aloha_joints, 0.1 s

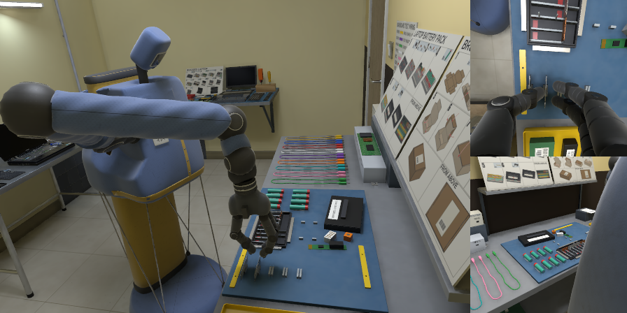R joints 120 42 -121 109 -70 14 131, 762 -256 878, 8 4 -100, 91 40 9, 13, tips 0 -19 176, 15 17 178, -15 17 178. Torso joints 526. Base. Camera 1242 -868 1454, -61 71 -36, 78 62 -10
[2.095, 0.736, -2.104, 1.896, -1.219, 0.250, 2.279, 0.08, 0.000, -0.019, 0.176, 0.015, 0.017, 0.178, -0.015, 0.017, 0.178, 0.526, 0.000, 0.000, 0.000]

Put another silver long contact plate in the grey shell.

[2.085, 0.749, -2.112, 1.887, -1.220, 0.235, 2.257, 0.08, 0.000, -0.019, 0.177, 0.015, 0.017, 0.178, -0.015, 0.016, 0.178, 0.526, 0.000, 0.000, -0.001]
